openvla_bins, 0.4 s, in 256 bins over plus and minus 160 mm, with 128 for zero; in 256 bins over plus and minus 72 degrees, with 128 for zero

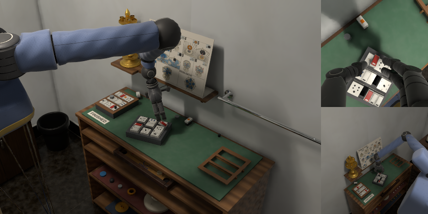R 3 42 1926, 24 83 50, 6 50 -86, 38, tips 0 -31 177, 15 30 178, -15 29 178. Base. Camera 1238, -1 -83 -56

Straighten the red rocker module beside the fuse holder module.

127 138 136 128 128 127 48 128 131 128 128 125 128 128 125 128 128 128 128
